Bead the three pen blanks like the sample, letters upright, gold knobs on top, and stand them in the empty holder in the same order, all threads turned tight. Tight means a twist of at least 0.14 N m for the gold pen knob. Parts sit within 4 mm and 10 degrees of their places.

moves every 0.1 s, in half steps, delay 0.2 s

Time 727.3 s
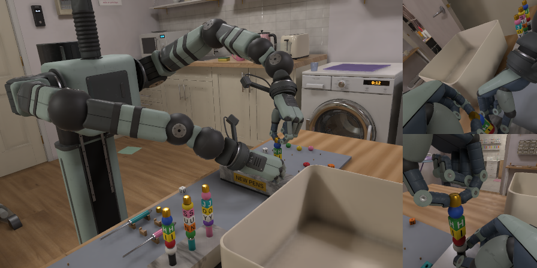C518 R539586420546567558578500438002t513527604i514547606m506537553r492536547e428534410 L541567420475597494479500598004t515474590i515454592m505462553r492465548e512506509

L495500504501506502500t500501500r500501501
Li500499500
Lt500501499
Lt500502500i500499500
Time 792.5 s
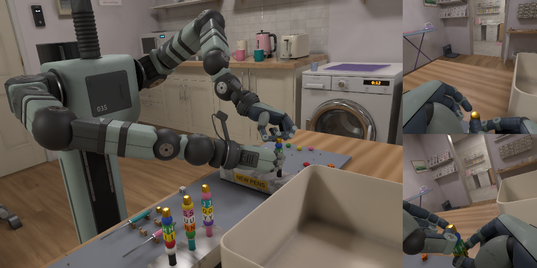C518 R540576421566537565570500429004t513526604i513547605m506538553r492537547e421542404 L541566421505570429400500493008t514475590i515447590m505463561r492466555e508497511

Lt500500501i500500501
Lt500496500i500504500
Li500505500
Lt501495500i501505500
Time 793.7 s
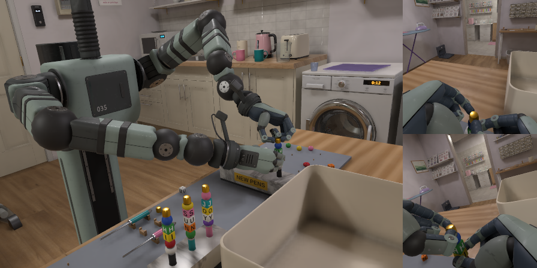C518 R540576421566537565570500429004t513526604i513547605m506538553r492537547e421542404 L541566420498571429400500503004t514475590i515453591m505463562r492466556e510498514

R498498505t502519493i504480490 L498496496498556501500t503477485i505521484m500500497r500500498
Rt502524490i505476487 L498496496498558501500t502477484r500500498
Rt503528488i506472484 L496496495498558501500m500500497r500500498
R501498506t504531485i507469481 L496496495498558501500i505520485r500500498
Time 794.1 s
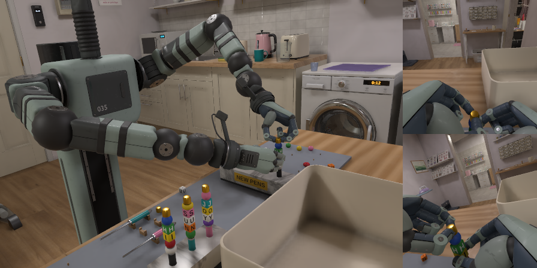C518 R540576421566538565570500429004t513526604i513547605m506538553r492537547e421542404 L541566420472571435408500540003t516473591i516453591m505463558r492466553e515501523

Rt504534482i508466478 L493496495500558500500
Rt505538478i509464474 L493496495500556500500m500500498r500500498
Ri508465475 L493496495498556501500
Rt504539477i508466475 L491496495498552501500t500476481m500500498r500499498
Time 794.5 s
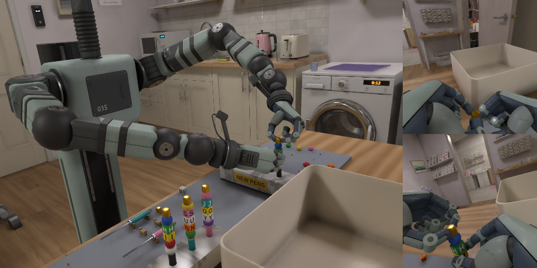C518 R540576420566538565570500428004t514525604i514545605m506538553r492537547e421542404 L541566420448571452432500574002t517473592i516453591m506463555r492466550e518508522

R501498506 L490496498500544500500
L490496498500528500500
Lt500478484i504517489m500499499r500499499
Lt498490494i501508496m500499500
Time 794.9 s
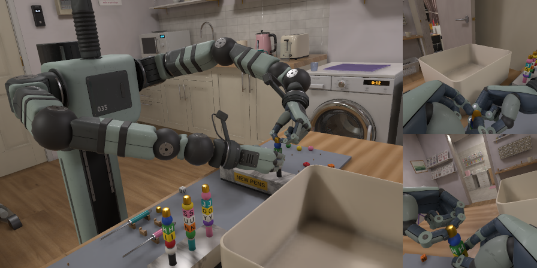C518 R540575421566538565570500429004t514525604i514545605m506538553r492537547e421542404 L540566420434571474463500593003t518474592i516454590m506463553r492465548e518520513

R500498504 L492496502t499500500i500500501m500500501r500501500
Lt501501500i500499500m500501501r500501501
L492498497t501502500
Lt501501500i500499499
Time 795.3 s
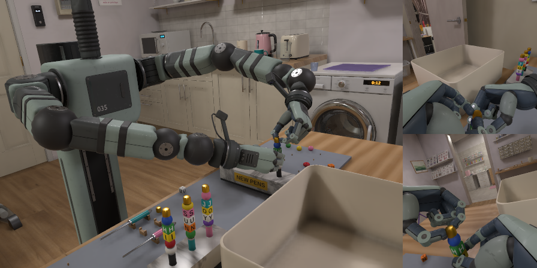C518 R540575421566538565570500429004t513525604i514545605m506538553r492537547e421542404 L540566420433571476468501595003t517473592i516454591m506462553r492465547e518523511

Lt501503500i500498500
Rt504535481i507468478 Lt500505500i499493500m500500502r500500501
Rt505537478i508465474 Lt498507499i499490501m500500505r500501504
Rt504534482i507467478 Lt497505499i499490500m500500505r500501505
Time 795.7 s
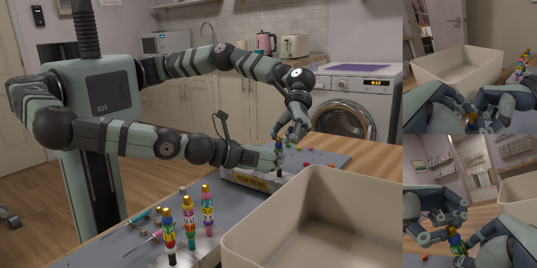C518 R540575421566537565570500429003t513526604i514546605m506538553r492537547e421542404 L540566420433571477468501595006t518476592i516452590m506463554r492465548e518523511

Rt505537478i508465474 Lt496502499i499494501m500500505r500501505
Lm500500504
Lt498498499i500501500m500500504r500500502
R496498502i508464474 L497498504m500500502
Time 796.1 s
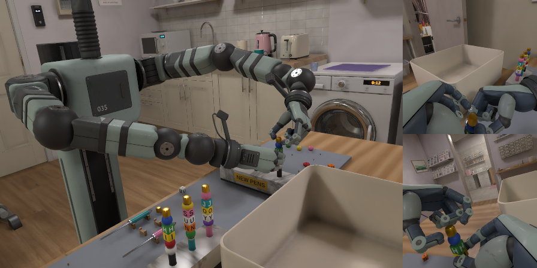C518 R540575421566538565570500429003t512526603i514546605m506538553r492537547e421542404 L540566420433570477468500595017t516482591i514441591m506463559r492467553e518523511

R496498500 L500498504t500492497i501508497m500500499r500499500
R496498500 Lt500498500i500502500m499500500r500500501
Lt501495499i501505499r500499500
Lt500501501i499497501m500500501r500500501
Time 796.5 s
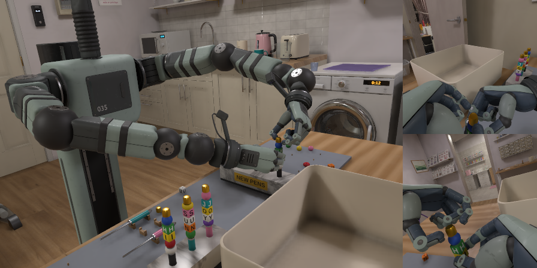C518 R540575421566538565570500429003t512527603i514546605m506538553r492537547e421542404 L540566420433570477467500595014t514479590i514443591m506464562r492466555e518523511

hold
hold
Li500499501
hold
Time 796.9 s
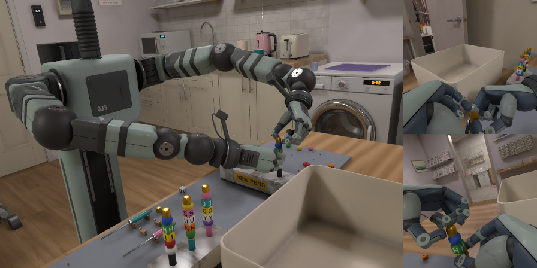C518 R540575421566538565570500429002t512527603i514547605m506538553r492537547e421542404 L540566420433570477467500595010t514477590i514444591m505464562r492466555e518523511

hold
L495498503
Rt506536480i508463473
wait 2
R498498501500508500500
R496498502500516500500
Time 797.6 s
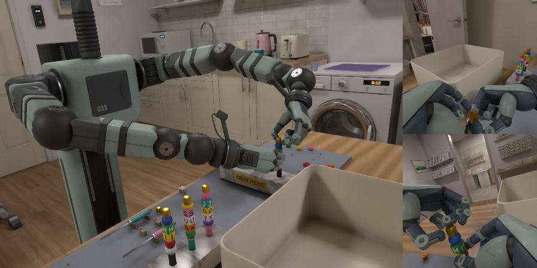C518 R540575421566538565570500429002t512527603i514547605m506538553r492537547e421542404 L540566420433570477467500595012t514478590i514443592m505464562r492466556e518523511

R496498502500516500500
R498498501500514500500t505529486i506470482
Rt502510497i502489496
R498498501499504498500t499500500i500501500
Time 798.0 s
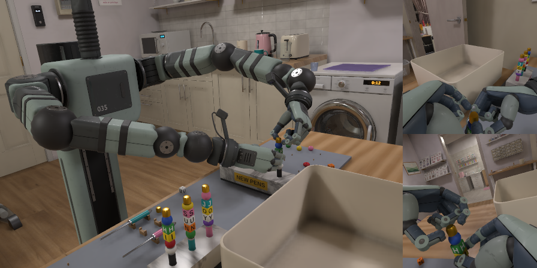C518 R540575421571538560564500423002t512527603i514547605m506538553r492537547e421542404 L540566420433570477467500595012t514478590i514443592m505464562r492466556e518523511

R498498501t499500500 L496498502
R498498501500500500500t499499500i499500500
Ri500500499
Rt500498499i500502499
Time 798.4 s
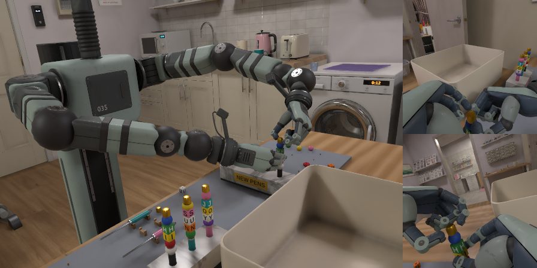C518 R540575421574537556561500421006t512525604i514549606m506538553r492537547e421542404 L540566420433570477467500595012t514478590i514443592m505464562r492466556e518523511

Rt500494500i499508499m500499502r500499502
R496498502t500490500i499513499m500499503r500498505
Rt500493501i499510500m500499506r500498506
Rt501497501i500505500r500498506
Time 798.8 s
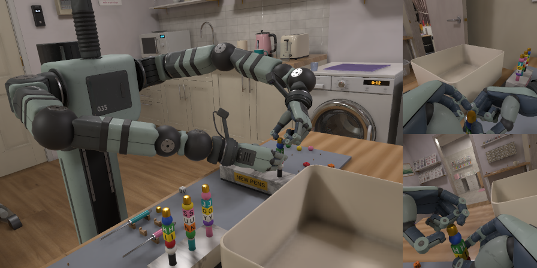C518 R540575421573538557561500421009t512523603i514551605m506538553r492536547e421542404 L540566420433570477467500595012t514478590i514443592m505464562r492466556e518523511

Rt501501501m500500505r500499504
Rm500500504r500500503
hold
Rr500500501
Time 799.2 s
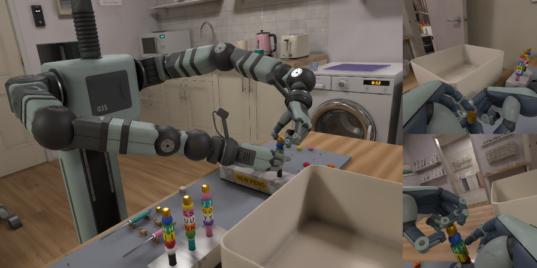C518 R540575421573538557561500421020t512517604i513561605m506537559r492534554e421542404 L540566420433570477467500595012t514478590i514443592m505464562r492466556e518523511

hold
hold
Rt500504500i500498500 L499500503500482500500t500502500i500498500
Rt500506500i500496500 L501500502500460500500
L500498504499442498500
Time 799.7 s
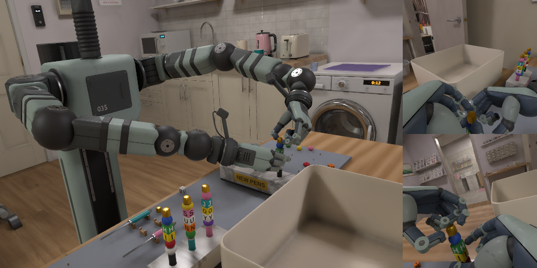C518 R540575421573538557561500421018t513518605i513561605m506537562r492534556e421542404 L540566420433570476466500594012t514478590i514443592m505464562r492466556e518523511

Rt500505500i500496500 L496498506502430499500
R496498502t500505500i500496500 L495498507502420499500
Rt500505500i500496500 L495500507502414499500i500501500
Rt500505500i500496500 L494500505502412499500t500499500i500502499
